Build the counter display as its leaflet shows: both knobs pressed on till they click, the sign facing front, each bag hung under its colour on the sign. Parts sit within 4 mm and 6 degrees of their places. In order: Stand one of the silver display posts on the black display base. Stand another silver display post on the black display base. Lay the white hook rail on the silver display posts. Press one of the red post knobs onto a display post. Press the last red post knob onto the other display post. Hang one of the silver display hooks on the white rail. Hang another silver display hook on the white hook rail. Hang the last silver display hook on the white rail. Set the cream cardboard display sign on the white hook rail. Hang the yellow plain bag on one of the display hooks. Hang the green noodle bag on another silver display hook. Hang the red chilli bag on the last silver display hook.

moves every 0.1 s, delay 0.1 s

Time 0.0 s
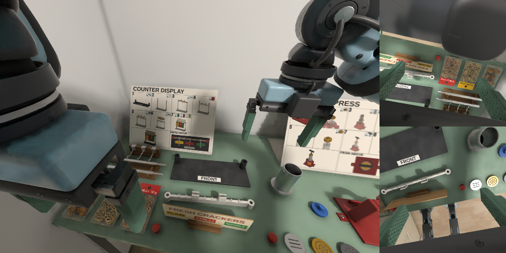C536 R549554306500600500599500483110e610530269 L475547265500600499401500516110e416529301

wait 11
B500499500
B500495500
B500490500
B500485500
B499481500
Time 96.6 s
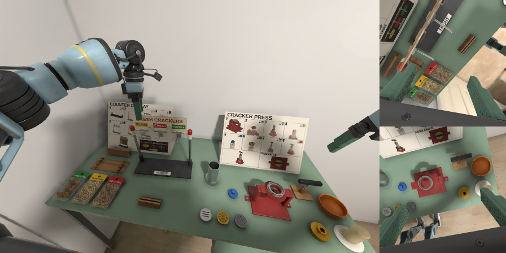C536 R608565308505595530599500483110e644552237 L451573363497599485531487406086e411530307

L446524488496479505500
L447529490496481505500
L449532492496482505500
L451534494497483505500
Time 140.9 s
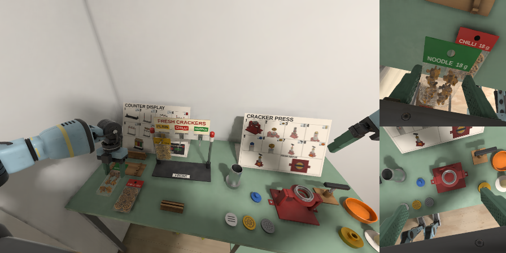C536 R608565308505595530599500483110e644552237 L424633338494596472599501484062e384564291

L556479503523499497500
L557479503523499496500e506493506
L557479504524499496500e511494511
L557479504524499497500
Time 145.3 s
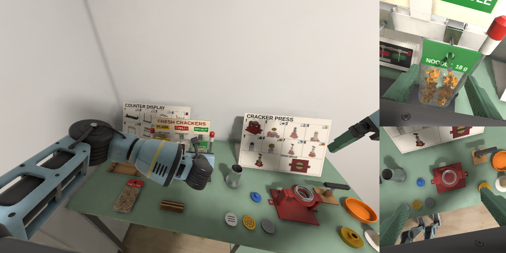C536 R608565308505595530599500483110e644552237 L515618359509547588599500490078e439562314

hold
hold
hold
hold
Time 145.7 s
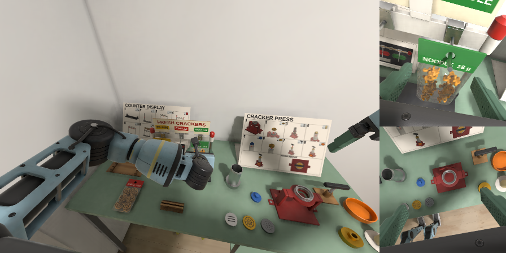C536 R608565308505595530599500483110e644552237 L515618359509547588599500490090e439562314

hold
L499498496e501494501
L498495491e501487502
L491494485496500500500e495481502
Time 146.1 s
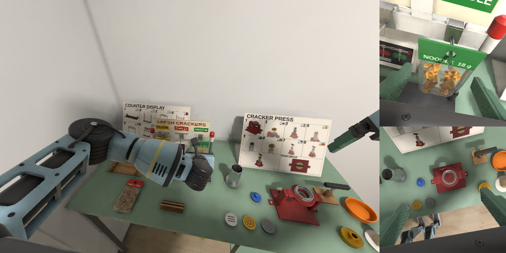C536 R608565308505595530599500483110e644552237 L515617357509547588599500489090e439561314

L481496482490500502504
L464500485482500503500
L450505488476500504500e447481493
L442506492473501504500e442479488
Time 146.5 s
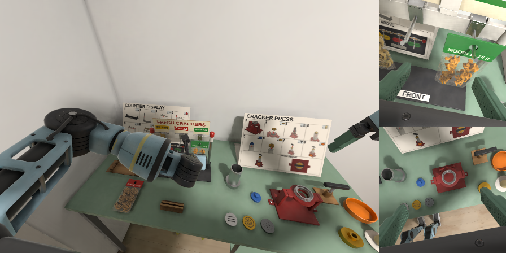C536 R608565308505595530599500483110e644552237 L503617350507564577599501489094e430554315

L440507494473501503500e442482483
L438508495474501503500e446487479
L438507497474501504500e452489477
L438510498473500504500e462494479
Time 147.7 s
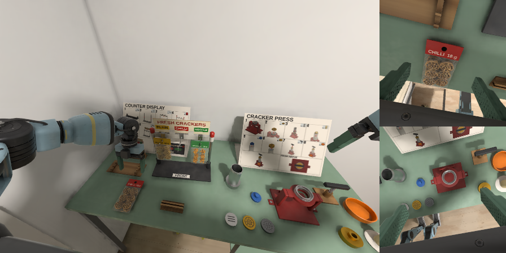C536 R608565309505595530599500483110e644552237 L436638345495594465599499484094e400556304

L499503499498500501500
hold
L500500500
hold
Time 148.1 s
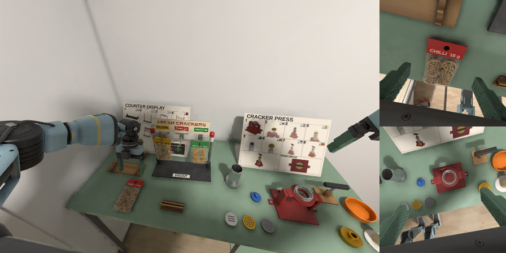C536 R608565309505595530599500483110e644552237 L436639345494593463599500484094e401557305

hold
hold
hold
L500505496
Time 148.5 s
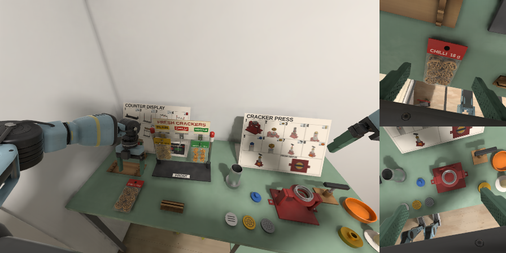C536 R608565309505595530599500483110e644552237 L436639345494593463599500484094e401557305

L499511491
L498520484
L498526479500500501500
L498527480
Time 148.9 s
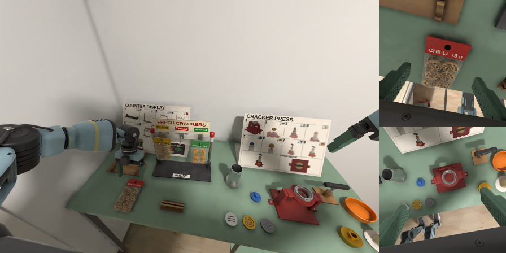C536 R608565309505595530599500483110e644552237 L435645339494593463599500484094e399558304

L498526484
L499522488
L499518492e501505500
L499512496
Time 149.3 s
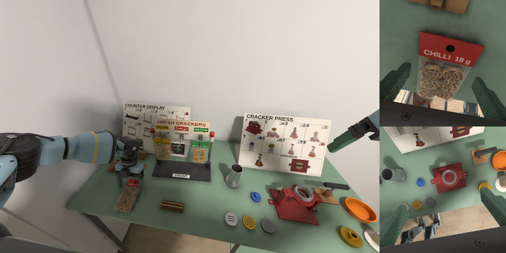C536 R608565309505595530599500483110e644552237 L435656333494593463599500484094e397563302

L500507498500499500467
hold
L500501499
hold
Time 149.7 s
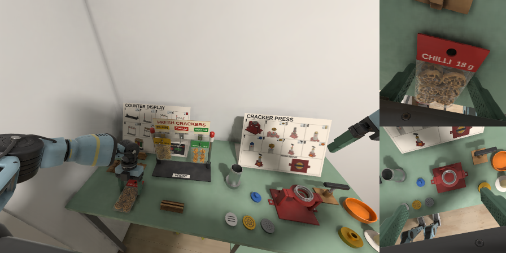C536 R608565308505595530599500483110e644552237 L434658332494593463599501485076e397564302

hold
hold
hold
hold
L500496500
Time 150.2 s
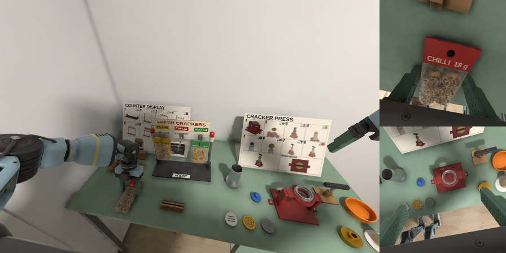C536 R608565308505595530599500483110e644552237 L434658331494593463599500485063e397564302

L501491501
L504483502503500499500
L509475502507500499500
L520468504515500499500
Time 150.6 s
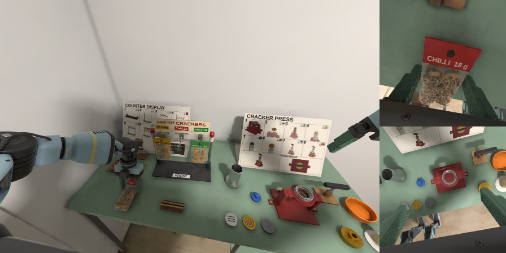C536 R608565308505595530599500483110e644552237 L436653332495594466599500485063e396562301

L532465506522500498500
L541464507526499497500
L546464508528499496500
L549466508529499496500
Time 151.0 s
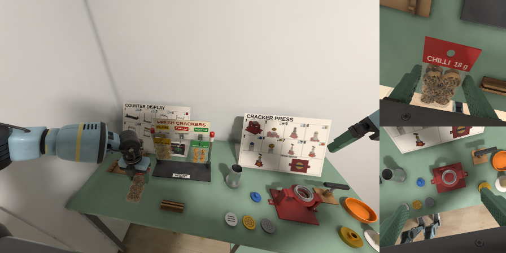C536 R608565309505595530599500483110e644552237 L451637334498600500599502486063e391552299

L551467508529499496500e517487512
L553468510529499496500e526491517
L552470512530498495500e533497519
L550473513530498495500
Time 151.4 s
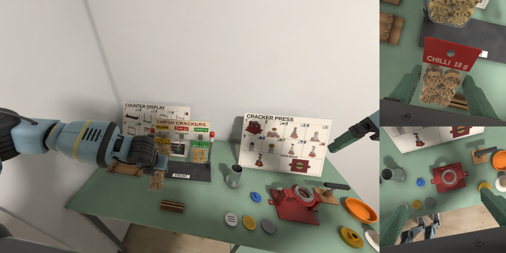C536 R608565308505595530599500483110e644552237 L473623338504590543599502488063e397547303

L545477514529499495500
L534482512523500496500
L521489508515500497500
L509495504507500498500
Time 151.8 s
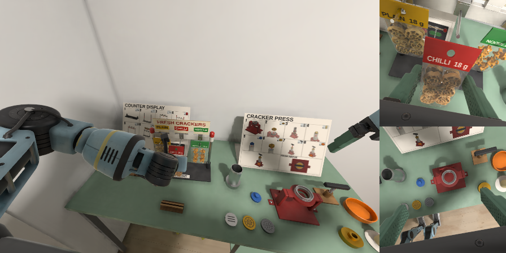C536 R608565308505595530599500483110e644552237 L490614343508568573599500489063e413549310

L502499501502500500500
hold
L500501500500500500500
hold
hold
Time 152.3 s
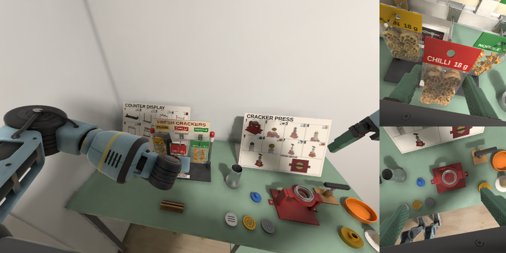C536 R608565308505595530599500483110e644552237 L492613344509565576599499489063e415550311

L499501503501500500500
L499502507
L500504512501500501500e503499501
L501505514502500501500e504500501
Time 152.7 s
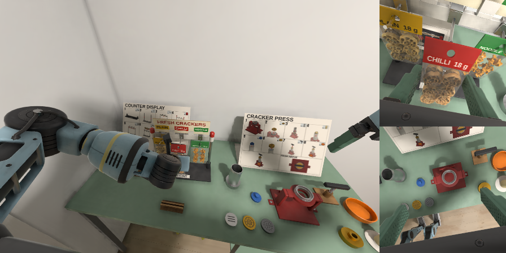C536 R608565308505595530599500483110e644552237 L492614346508564577599500489063e415551311

L501505514502500500500e503503501
L501506513502500499500e503504501
L501506511504500499500
L501504510506500500500
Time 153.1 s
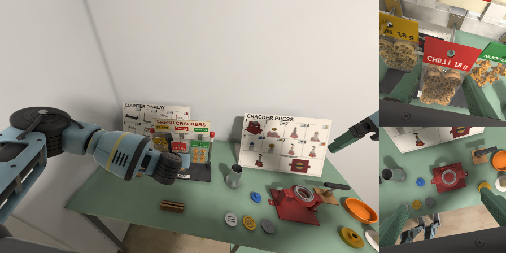C536 R608565308505595530599500483110e644552237 L492617352508561579599500490063e417552312

L501505509506500500500
L501504508507500499500
L501503505506500499500e506500501
L500501503504500499500e509492502
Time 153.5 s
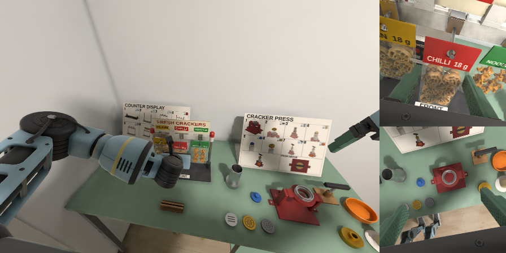C536 R608565308505595530599500483110e644552237 L493619356509552585599500489063e419555312

L501499502e506492501
hold
hold
hold
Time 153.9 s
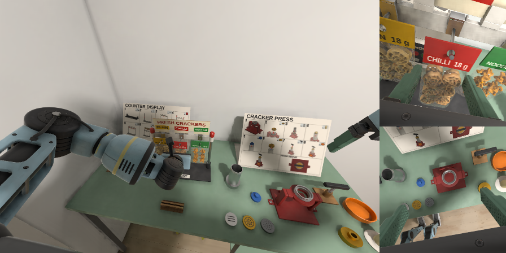C536 R608565309505595530599500483110e644552237 L493619357509551586599500490063e420553313

L500500500500500500527
hold
hold
hold
L499500499
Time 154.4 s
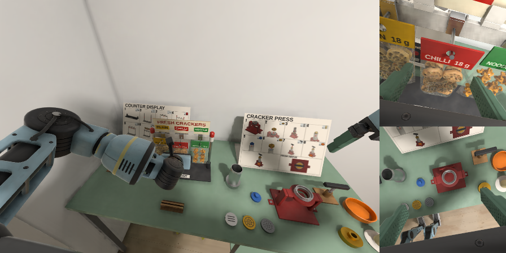C536 R608565309505595530599500483110e644552237 L493619357509551586599500490090e420553313

L499498496
L499494492
L499489488
L499484485500500500460
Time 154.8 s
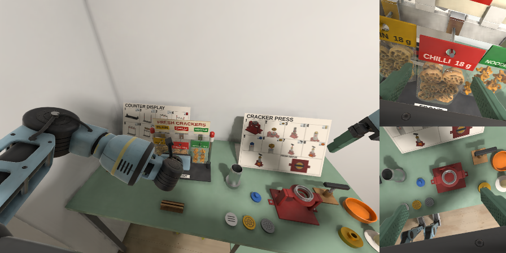C536 R608565309505595530599500483110e644552237 L492618355509551586599500490090e420552313

L499477488500500501460
L500475493500500501467e497483499
L500486501e500488500
L500499507
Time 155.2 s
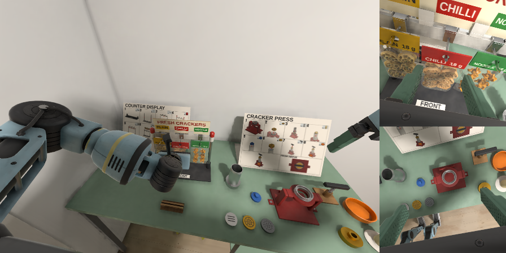C536 R608565309505595530599500483110e644552237 L492609350509551586599500489052e418547312

hold
L501500502
hold
hold
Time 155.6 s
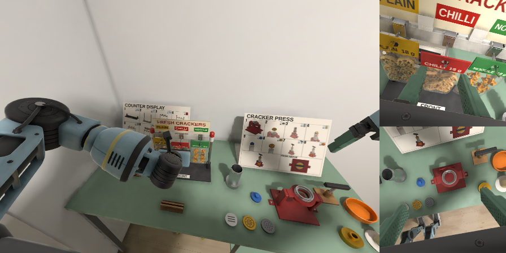C536 R608565308505595530599500483110e644552237 L492608351509551586599500490048e418546312

hold
hold
hold
hold
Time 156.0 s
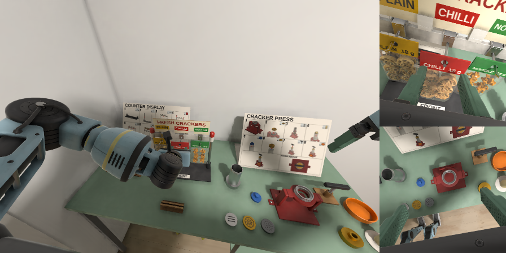C536 R608565308505595530599500483110e644552237 L492608352509551586599500490048e418546312

hold
hold
hold
hold
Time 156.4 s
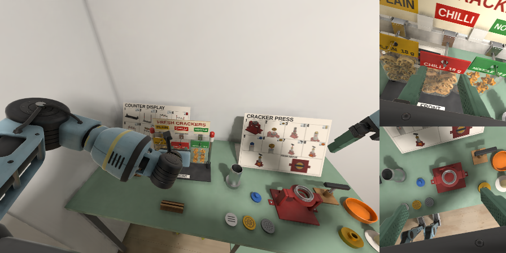C536 R608565308505595530599500483110e644552237 L492608352509551586599500489048e418546312

hold
hold
L500501505
L500501511
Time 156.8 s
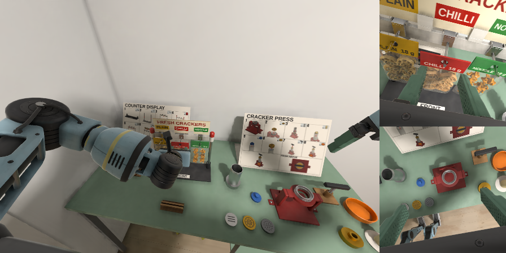C536 R608565308505595530599500483110e644552237 L492608352509551586599500489048e418546312

L501500513500500499500
L501500512
L501500510
L501500509
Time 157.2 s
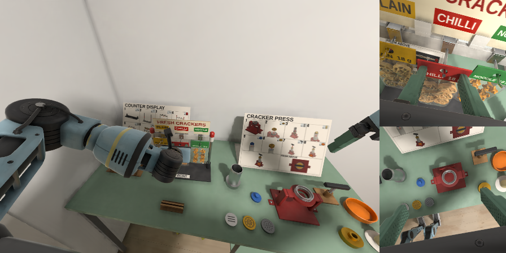C536 R608565308505595530599500483110e644552237 L493608357509551586599500489048e418547312

L501500507
L501500505
L500500501
L500500498
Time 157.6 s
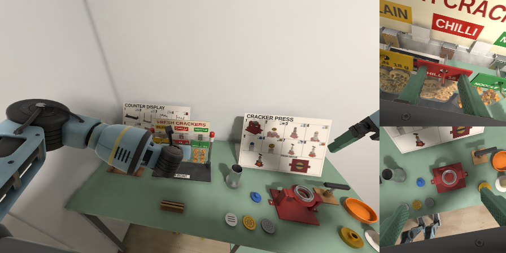C536 R608565308505595530599500483110e644552237 L493608360509551586599500489048e418547312

L499500494
L499500492e501497500
L499500495
hold
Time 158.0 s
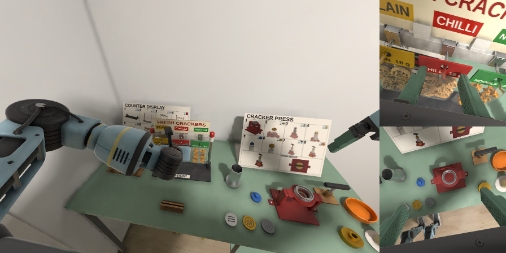C536 R608565308505595530599500483110e644552237 L493608357509551586599499489048e418547312

L500500500
hold
hold
L500499492
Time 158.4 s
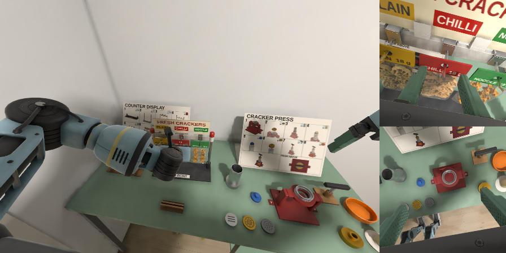C536 R608565308505595530599500483110e644552237 L493608357509551586599500489048e418546312

L500497483
L504487475
L511478470e510488502
L525485468e528493506
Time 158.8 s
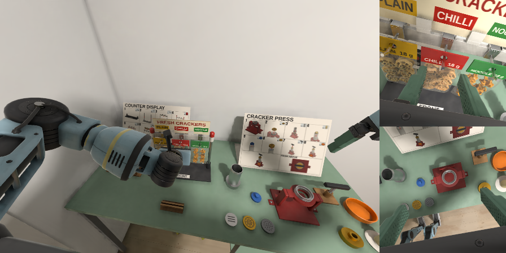C536 R608565308505595530599500483110e644552237 L493606350509551586599499489048e418546312

L538499473e543504508
L541511496e543512507
L537517520e534513504
L524516530e520511502
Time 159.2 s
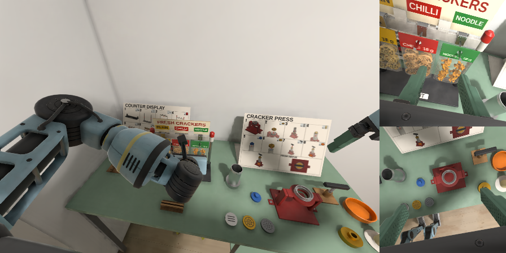C536 R608565308505595530599500483110e644552238 L507604342509550586599500489048e433546315

L512507529e508504500
L505503517500501500500
L501500506
L500500501
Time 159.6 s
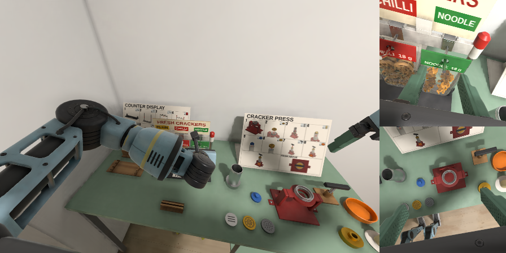C536 R608565308506595530599500483110e644552237 L515608353509551586599500489048e440549315

hold
L500500501
L500500505
L500500509500501499500
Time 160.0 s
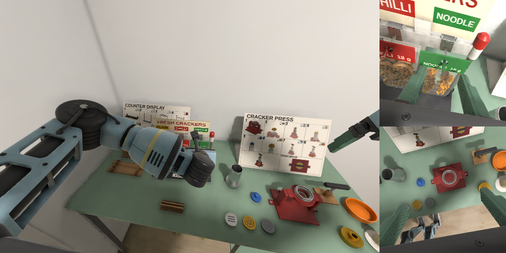C536 R608565308505595530599500483110e644552237 L515608353510551586599500489048e439549315

L500500510
L500500510
L500500508501500500500
hold
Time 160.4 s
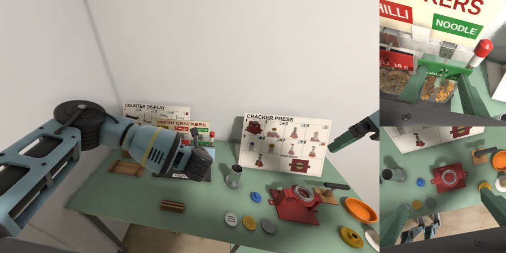C536 R608565308505595530599500483110e644552237 L515608357511550586599499488048e438549315

L500500500
L500500497
L500500494
L500500492
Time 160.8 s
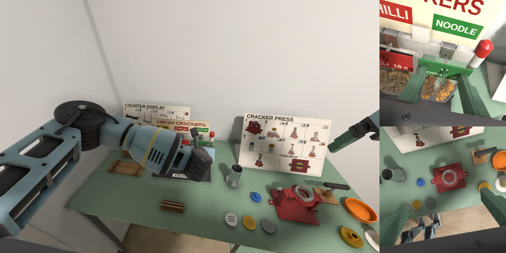C536 R608565308505595530599500483110e644552237 L515608357511550586599499488048e438550315

hold
hold
hold
hold
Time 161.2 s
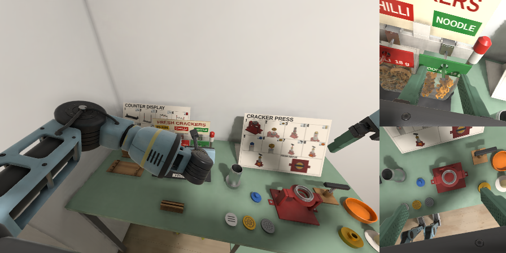C536 R608565308505595530599500483110e644552237 L515608355511550586599499488048e438550315

hold
L498500492
L497498483
L494490472e497492500
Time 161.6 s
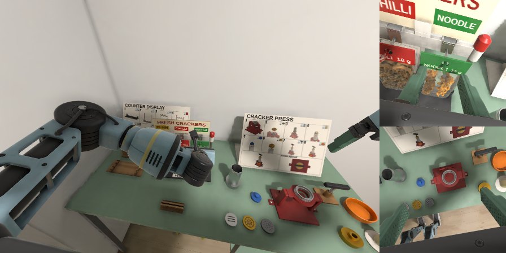C536 R608565308505595530599500483110e644552237 L514608353511550586599499488048e438550315

L490480464e494485499
L482470469e485480498
L475465483500500500500e474476496
L470469509e462478493
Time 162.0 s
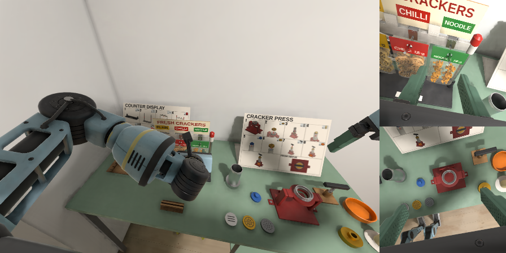C536 R608565308505595530599500483110e644552237 L508598340511550586599499488048e434544315

L468475534e457482490
L471484547e461489489
L477489550e471495491
L487493543501500500500e485498495
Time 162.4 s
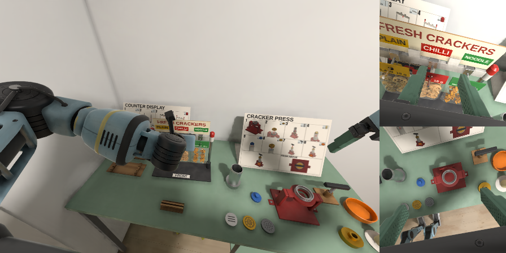C536 R608565308505595530599500483110e644552237 L496588355511550586599499488048e418537311

L495499532e496501499
L500498520
L501499512
L501500508
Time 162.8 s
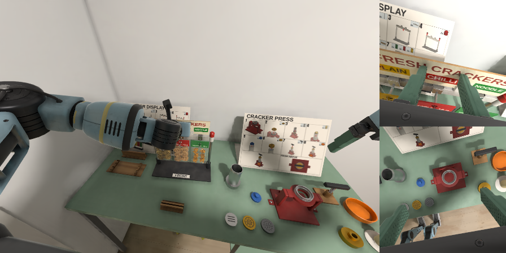C536 R608565308505595530599500483110e644552237 L493587367511549586599499488048e414536309

L501501506
L501501506
L501500506
L501500506
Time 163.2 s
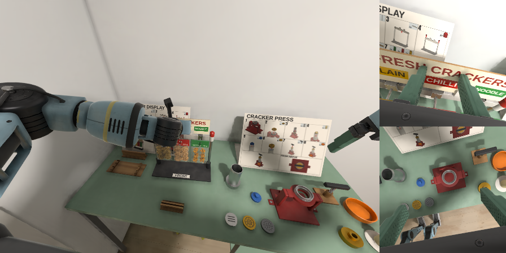C536 R608565308505595530599500483110e644552237 L494587370511549586599499488048e415537310

L500500505
L500500503
L500500501
L500500498
